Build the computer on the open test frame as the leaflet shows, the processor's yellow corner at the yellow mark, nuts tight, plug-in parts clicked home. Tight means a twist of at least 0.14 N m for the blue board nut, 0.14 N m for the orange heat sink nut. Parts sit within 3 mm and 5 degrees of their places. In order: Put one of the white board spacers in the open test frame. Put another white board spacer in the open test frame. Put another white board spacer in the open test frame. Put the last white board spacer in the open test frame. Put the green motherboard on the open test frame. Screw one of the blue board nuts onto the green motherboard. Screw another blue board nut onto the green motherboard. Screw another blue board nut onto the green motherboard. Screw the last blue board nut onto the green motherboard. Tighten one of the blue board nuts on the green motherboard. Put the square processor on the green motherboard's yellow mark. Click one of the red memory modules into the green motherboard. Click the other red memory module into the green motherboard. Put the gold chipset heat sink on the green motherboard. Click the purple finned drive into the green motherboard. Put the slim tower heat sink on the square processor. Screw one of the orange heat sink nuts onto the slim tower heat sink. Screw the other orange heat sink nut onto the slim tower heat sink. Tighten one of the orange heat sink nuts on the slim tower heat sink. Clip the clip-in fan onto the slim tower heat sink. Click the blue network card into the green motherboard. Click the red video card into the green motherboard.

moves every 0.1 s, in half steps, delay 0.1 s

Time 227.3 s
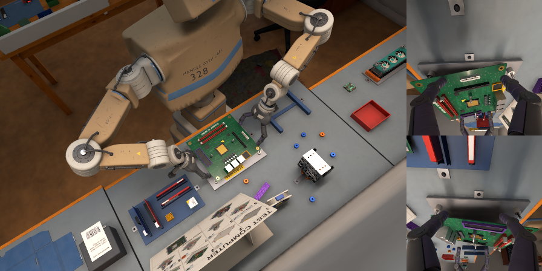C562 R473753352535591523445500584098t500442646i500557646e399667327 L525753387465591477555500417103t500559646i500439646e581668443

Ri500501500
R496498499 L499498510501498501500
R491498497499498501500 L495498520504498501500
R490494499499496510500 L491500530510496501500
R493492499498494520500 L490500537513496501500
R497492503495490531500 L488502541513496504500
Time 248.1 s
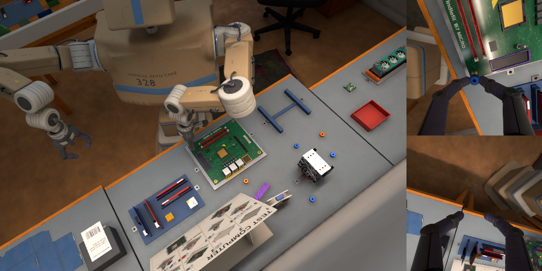C562 R365718356500600500565500576038t500472646i500527647e323635386 L462750376500600500531500405013t500516645i500486646e509656365

hold
L502498502
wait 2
L502500502
L500506500
L500508500
L500508502
L502506502
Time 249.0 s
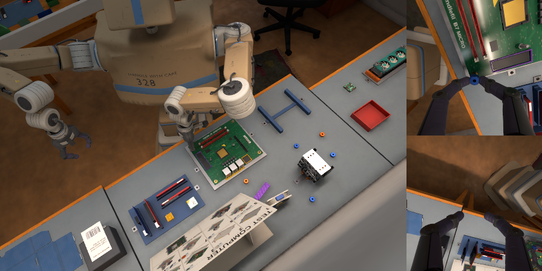C562 R365718356500600500565500576038t500472646i500527647e323635386 L462751376500600500531500405013t500516645i500486646e508657365

L502506502
L502506502
L502506502
L502508502
hold
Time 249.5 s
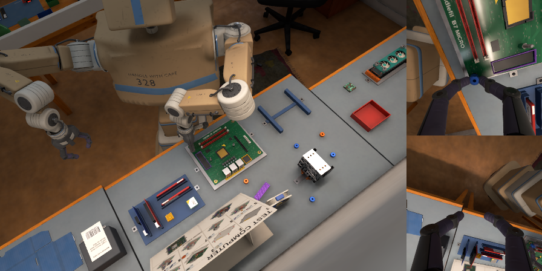C562 R365718356500600500565500576038t500472646i500527647e323635386 L462753376500600500531500405013t500516645i500486646e508659364

L502502502
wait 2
Lt500486494i500522490
Lt500494498i500510496
Lt500501500i500499500
Lt500503500i500498500
Li500498500
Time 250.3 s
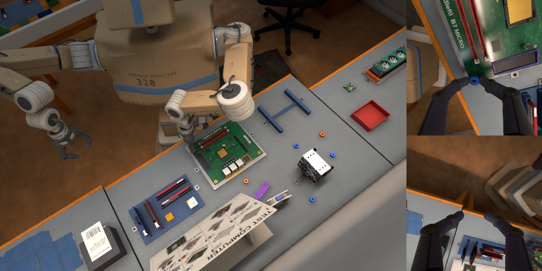C562 R365718356500600500565500576038t500472646i500527647e323635386 L462754376500600500531500405015t500516645i500485646e508660364

hold
Lt500499500
L512496505t500499500
L523496510498498500500
L519496521
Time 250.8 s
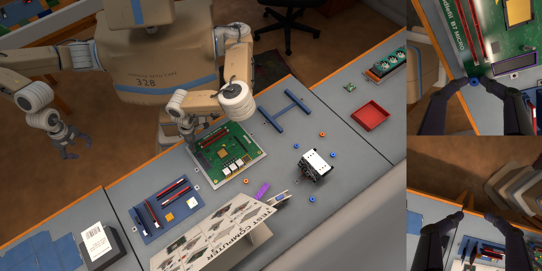C562 R365718356500600500565500576038t500472646i500527647e323635386 L464754376500600500531500405019t500518645i500483646e508660364

L504496534t500501500i500499500
L486498523i500498500
L476498498t500501500
L465498492
L456498495t500496499
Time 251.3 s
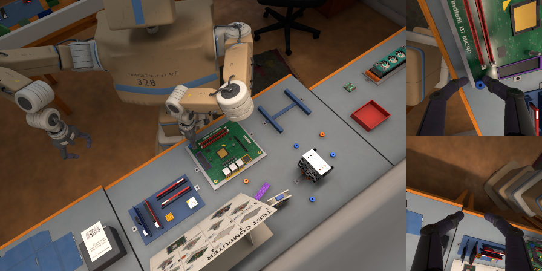C562 R365718356500600500565500576038t500472646i500527647e323635386 L463754378501600499533499406027t500525647i500481646e507660364

L475498482t500492499
L503496454t500491498
L525496458t500496499
L533498490t500501500
L535498510
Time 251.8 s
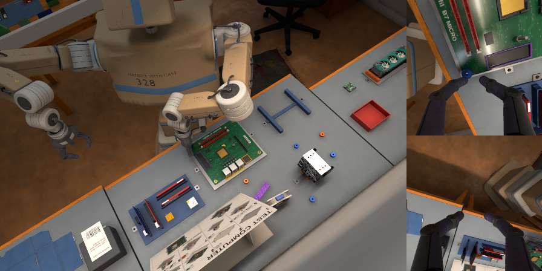C562 R365718356500600500565500576038t500472646i500527647e323635386 L460754371499600500532500405022t500518645i500479647e507660364

L545500511
L528500524i500508498
L498500552i500511498e476498500
L477498546i500506499
L471498512i500501500
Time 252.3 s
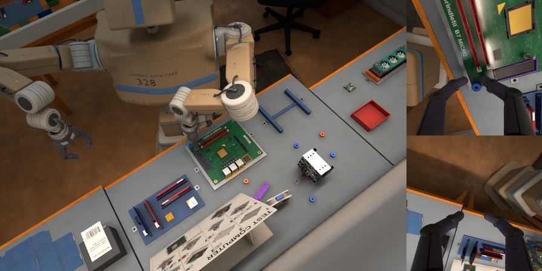C562 R365718355500600500565500576038t500472646i500527647e323635386 L465754379500600499532500405022t500520646i500481646e510660364

L464498494t500499500
L460498497t500495499i500498500
L477498482t500492498
L505496454t500491498
L527496458500500500500t500496499
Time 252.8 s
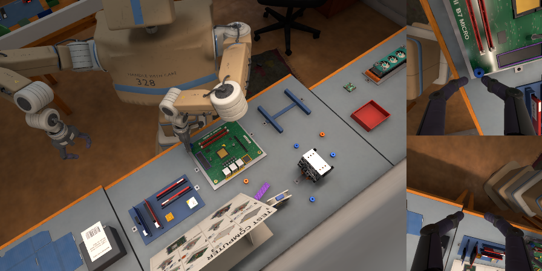C562 R365718356501600500565500576038t500472646i500527647e323635386 L458754375500600500532500405023t500520646i500481646e503660365

L533498492t500501500
L535498510
L543500509i500504500
L526500524i500509499
L498498552i500511498
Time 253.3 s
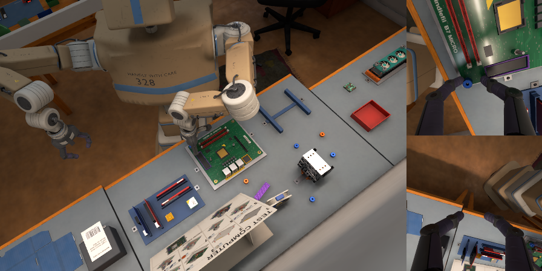C562 R365718356500600500565500576038t500472646i500527647e323635386 L466754373500600500532500405030t500520646i500474648e511659364

L477498546
L469498512i500501499
L464498496t500499500i500499500
L460498497t500495499
L477498482t500492499
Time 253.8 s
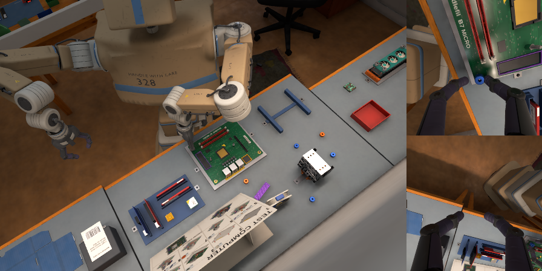C562 R365718355500600500565500576038t500472646i500527647e323635386 L460754378501600499533499405028t500526647i500482646e505660364

L505498452t500491498i500499500e522492498
L527498458t500496499
L533498492t500501500
L535496512
L543498509
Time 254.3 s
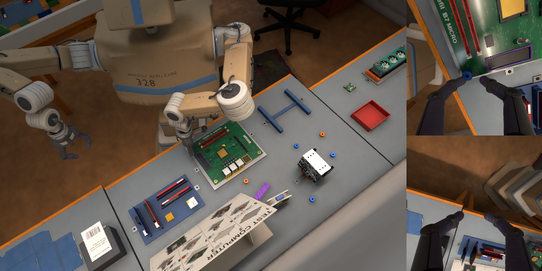C562 R365718355500600500565499576038t500472646i500527647e323635386 L462754372500600500532500405027t500519646i500475647e508659364

L526498524i500508499
L498498552i500510498
L477498545i500506499
L469498512i500501500
L466498494
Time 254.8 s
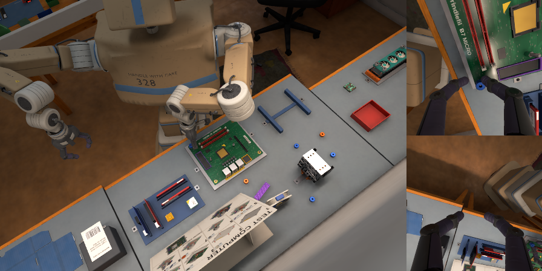C562 R365718356500600500565500576038t500472646i500527647e323635386 L464754379501600499532499405024t500523647i500482646e507660364

L460498497t500495499
L477498482t500492498i500499500
L503498454t500491498
L525498458t500496499
L533498490t500501500
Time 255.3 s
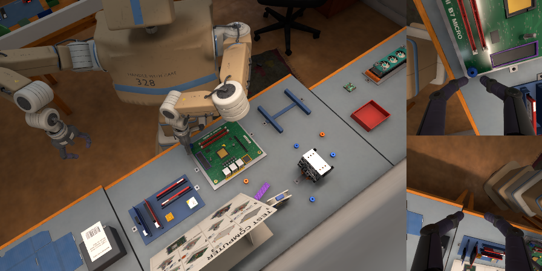C562 R365718356500600500565500576038t500472646i500527647e323635386 L459754372501600500532499405021t500518646i500481647e504660365

L535498510
L545498509e532492500
L528500524i500508498
L500500552i500510498
L477498546
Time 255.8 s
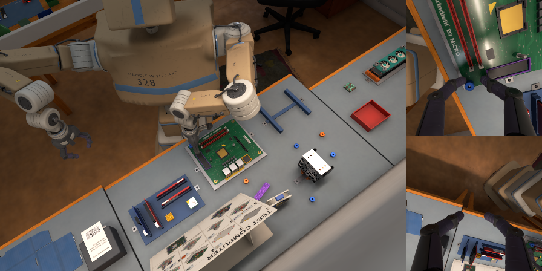C562 R365718356500600500565500576038t500472646i500527647e323635386 L466754376500600500532500405025t500520646i500479647e512659364

L471496512i500501500
L466498494
L458498497t500495499i500499500
L475498482t500492498
L505498452t500491498i500499500
